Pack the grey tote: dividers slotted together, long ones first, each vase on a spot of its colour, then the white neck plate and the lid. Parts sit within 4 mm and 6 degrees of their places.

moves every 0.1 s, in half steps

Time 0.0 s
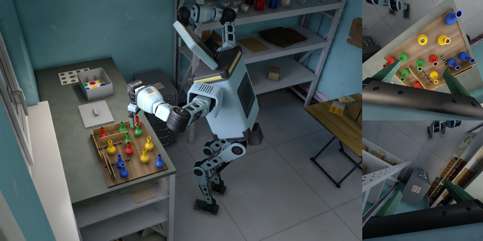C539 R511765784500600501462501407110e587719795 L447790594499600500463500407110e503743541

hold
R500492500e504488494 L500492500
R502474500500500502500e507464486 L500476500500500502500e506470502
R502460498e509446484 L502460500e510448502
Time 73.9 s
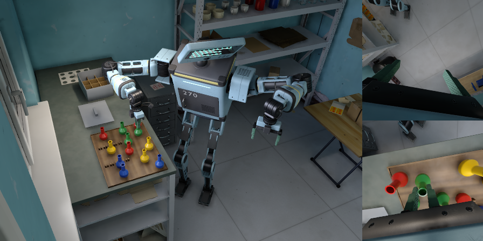C539 R444824622500600500546500411021e398763684 L614782548500600499593500462110e666730606

R496446506
R489426515e499470520
R475416529e500466540
R460420544
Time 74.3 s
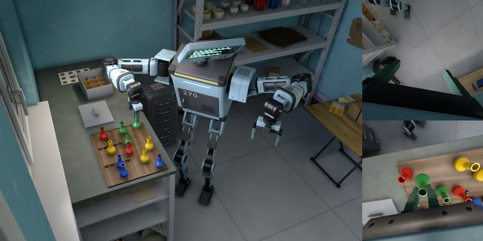C539 R442812624499600500546500411021e397758689 L614782548500600500593500462110e666730606

R447434559
R437452569
R431468575
R430480577
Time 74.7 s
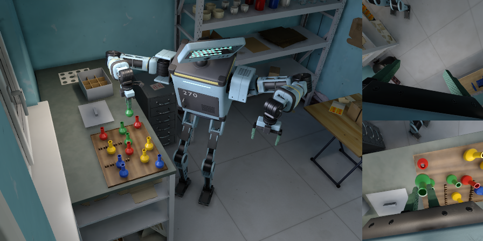C539 R428798640499600500546500411021e399758710 L614782548500600500593500462110e666730606

R428488577502498500500
R428494577
R428500579
R428500579e542520578
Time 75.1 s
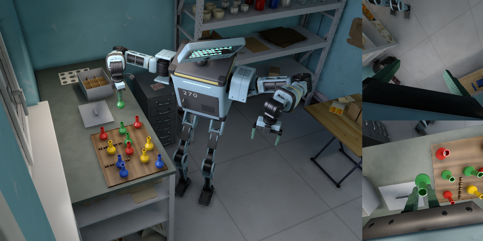C539 R414797655500600500547500412021e408760731 L614782548500600499593500462110e666730606

R428500577e543512568
R428502577e545494564
R430502577e547476562
R428498577e544466552
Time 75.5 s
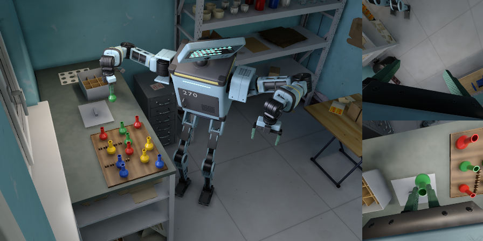C539 R396797674500600500547501412021e417760746 L614782548500600499593500462110e666730606

R428498577e540466542
R428498577e534474532
R428500577e523488521
R428500577e515496513
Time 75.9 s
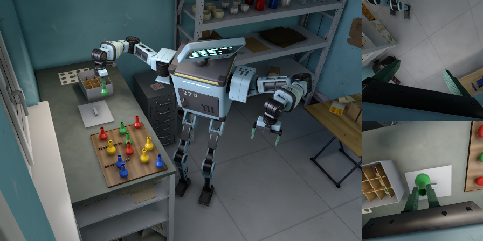C539 R382797689500600501547501412021e425754753 L614782548500600499593500462110e666730606

R428500577e508498508
R428500577e502500502
R428502577
R428502577
